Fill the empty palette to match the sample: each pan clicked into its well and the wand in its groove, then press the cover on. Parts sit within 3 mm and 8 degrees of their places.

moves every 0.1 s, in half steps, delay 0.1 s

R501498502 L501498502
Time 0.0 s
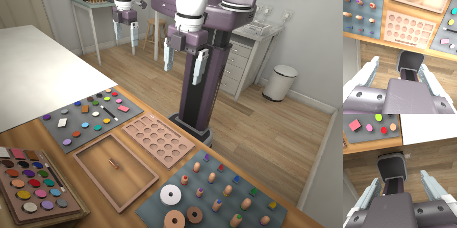C541 R453579456500600499423500564094e460453468 L511568372500600501422500563094e531453405

B500500503
B502501512
B504503525
B505504537
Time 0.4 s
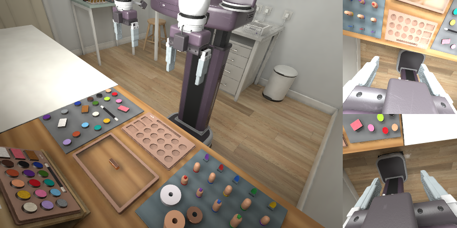C541 R453579454500600499421500562094e460453467 L514568371501600501421500561094e532453405

B506505548
B508506558
B509507567
B509507573
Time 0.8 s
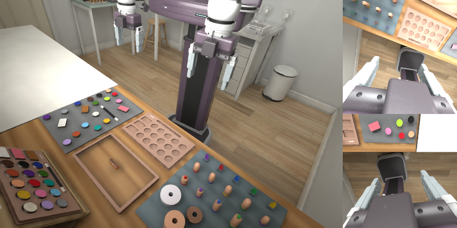C541 R460579439500600499413500550094e464453454 L532568366500600501413500549094e544453402

B510508578
B510509580
B510509580
B510508579
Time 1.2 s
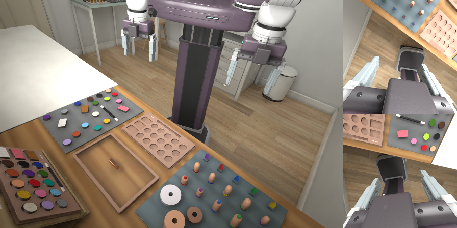C541 R474579419500600500404500529094e475453435 L561568364500600501404500528094e564453402

B510508576
B509507570
B508506562
B507505552
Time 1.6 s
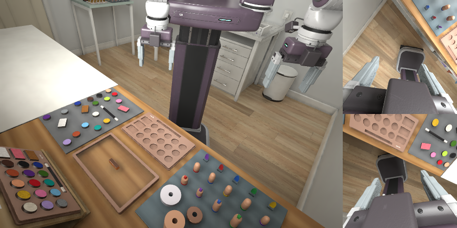C541 R490579404500600500400500510094e489453419 L585568367500600501400500509094e583453406

B506505543
B504503531
B503502518
hold
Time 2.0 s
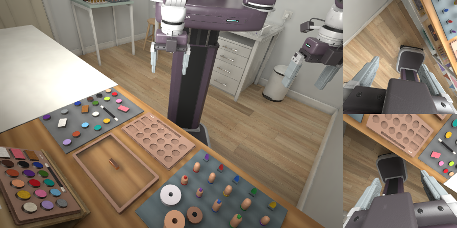C541 R502579396500600500400500496094e499453411 L602569372499600501400499496094e594453410

hold
hold
hold
hold
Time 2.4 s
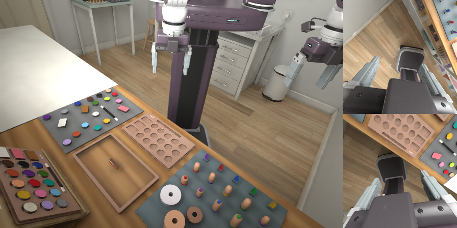C541 R502579396500600499400500496094e500453410 L602568372500600501400500495094e595453410

hold
R481494507500510500500
R457488513500522500500
R429482520500532500500
R412478525500536500500
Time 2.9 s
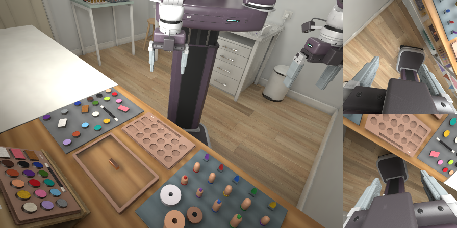C541 R498578397500600499400500503094e497452410 L602569372500600501400500495094e595453410

R402474525500540500500
R400474525500540500500
R402474527502538500500
R402476527502538502500
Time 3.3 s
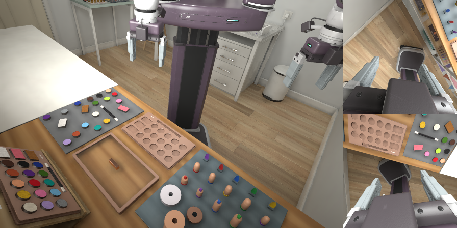C541 R479573401501600499405501530094e482447417 L602568372500600501400500495094e595453410

R400476527502540502500
R404476526502540502500
R421478523502534502500
R444484517502528502500
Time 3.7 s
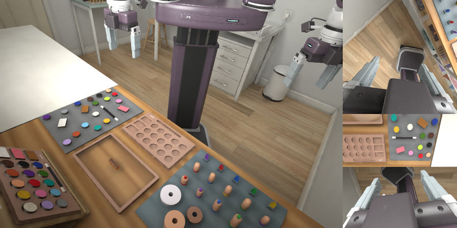C541 R459568406501600499417501555094e470444425 L602568372500600501400500495094e595453410

R472492511502516502500
R489496504502506502500
hold
hold
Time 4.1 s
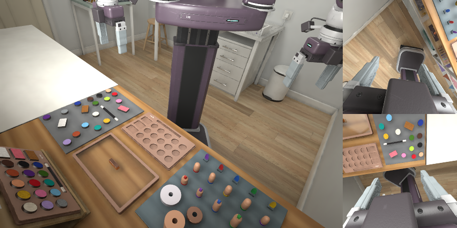C541 R452566408501600500424501565094e466444428 L602568372500600501400500495094e595453410

hold
hold
R501498504
hold
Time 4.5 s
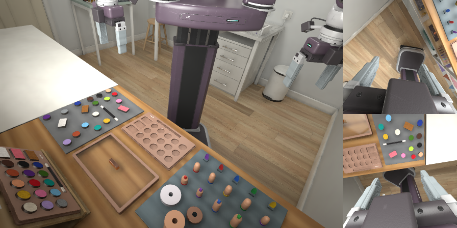C541 R451566408500600500424500565094e466443428 L602568372500600501400500495094e595453410

hold
hold
R502502502 L500502502
R502510502e500510500 L500510502e500512500
R500520502e500522500 L502520502e500524500
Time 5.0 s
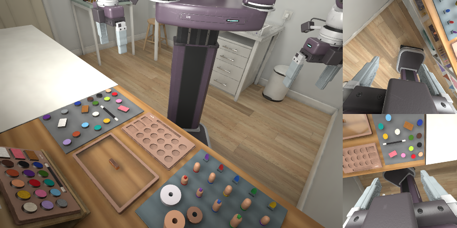C541 R452566408500600500424500565094e466444428 L602569372500600501400500495094e595453410

R500532502e502534500 L502532502e500534500
R500542502e498542498 L502542502e500542498
R502552502e495550493 L500554502e501550494
R500550502e497548495 L500550502e501548496
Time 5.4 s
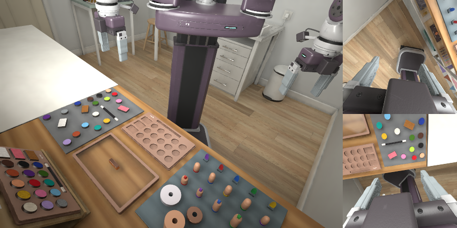C541 R452574408500600500424500565094e466450427 L602577372500600501400500495094e595459410

R500542502e500544500 L500542502e500544500
R502538502e502540502 L502538502e500540502
R502540502e500542500 L502542502e500544500
R500542502e500544498 L502542502e500544500
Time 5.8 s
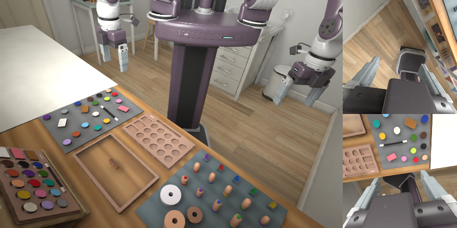C541 R452584408500600500424500565094e466460427 L602587372500600501400500495094e595469409

R500544502e500544498 L500542502e500544500
R502544502e500544500 L500542502e500544500
R502542502e502544500 L500542502e500544500
R500540502e502542500 L500540502e500542500
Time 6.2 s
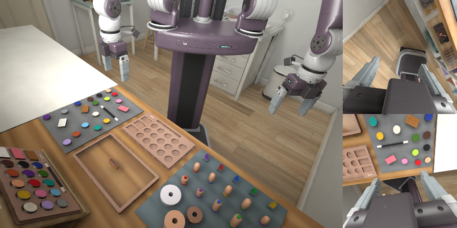C541 R452592408500600500424500565094e465469426 L602595372500600501400500495094e595478409

R500538500e500542500 L502540502e500542500
R500540500e500540500 L502540502e500542500
R502540502e502542500 L502540502e500542500
R502542502e500542500 L500542502e500544500
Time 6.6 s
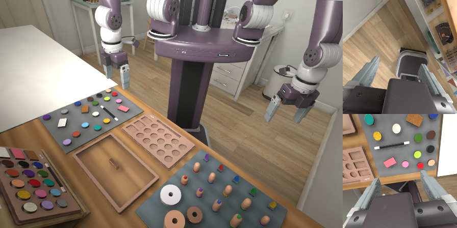C541 R452602408500600500424500565094e466478426 L602605372500600501400500495094e595487409

R502540502e502542500 L500540500e500542500
R500534502e503538505 L500534502e499540504
R500522502e506528509 L500522502e499528508
L502510502
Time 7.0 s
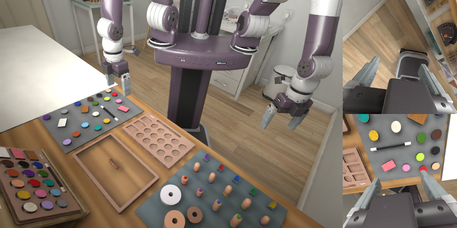C541 R452609408500600500424500565094e466486427 L602612372500600501400500495094e595496409

hold
hold
hold
hold
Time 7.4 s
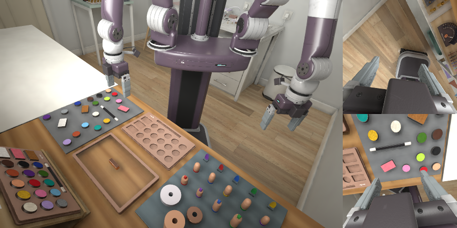C541 R452611408500600500424500565094e467488428 L602613372500600501400500495094e595498410

R505508495500490500460 L500500502
R511520486500480500460
R517532475500472500460
R518538469498470500489
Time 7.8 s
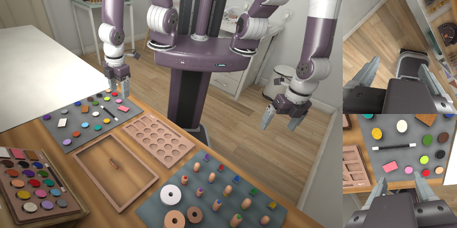C541 R453614406500600501419500558054e466490425 L602613372500600501400500495094e595498410

R517532473498472500500
R512522480498476500500
R508510491498486500500
hold
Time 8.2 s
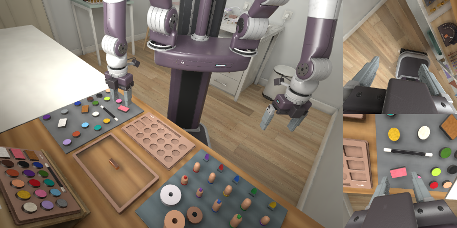C541 R456620401500600500410500543053e466495418 L602613372500600501400500495094e595498410

hold
R500500502
hold
hold
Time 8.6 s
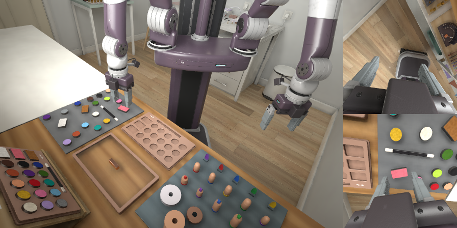C541 R456620401500600500409500541053e466496417 L602613372500600501400500495094e595498410

hold
R504516503
R506534503
R504536503
R502524500
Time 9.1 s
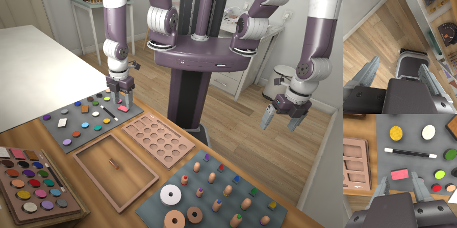C541 R457624401500600500409500541053e465499415 L602613372500600501400500495094e595498410

R502512502
hold
hold
hold
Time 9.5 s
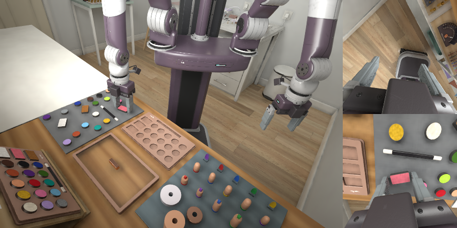C541 R457627401500600500409500541053e464502413 L602613372500600501400500495094e595498410

hold
hold
R500498500
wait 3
R500498500500498502460
R500498500500498502460
R502498502500500500460
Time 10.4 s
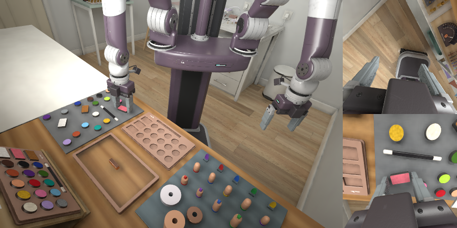C541 R457627401500600500409500541051e464502413 L602613372500600501400500495094e595498410

R502498502500500500490
R500494502500500500490
R500484502500500500490
R507474497500504500500
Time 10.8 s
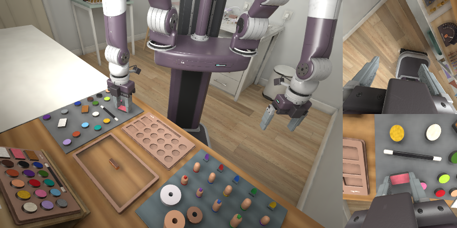C541 R457627400500600500409500541043e464501413 L602613372500600501400500495094e595498410

R514464488500512500500
R530464469500518500500
R547472449500522500500
R560484435500524500500
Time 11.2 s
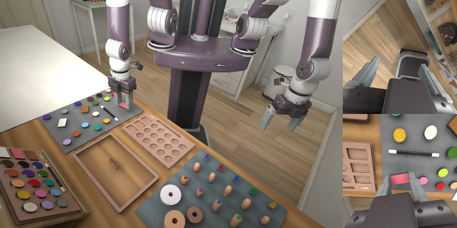C541 R460621397499600500412500547043e469496415 L602613372500600501400500495094e595498410

R565494430500526498500
R560502437498526498500
R545508451498522498500
R528510470498514498500
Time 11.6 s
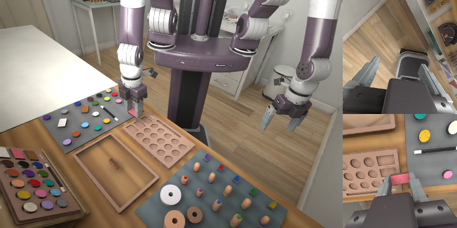C541 R472619384499600501422499563043e479497409 L602613372500600501400500495094e595498410

R512506488
R504500499498502500500
hold
hold
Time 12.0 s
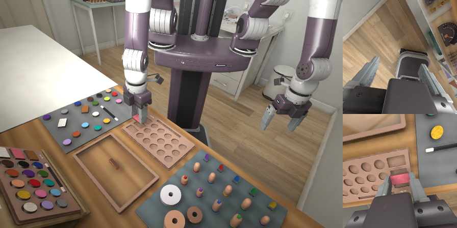C541 R476620380500600500426500567043e481499407 L602613372500600501400500495094e595498410

R500500502
hold
hold
R498500502
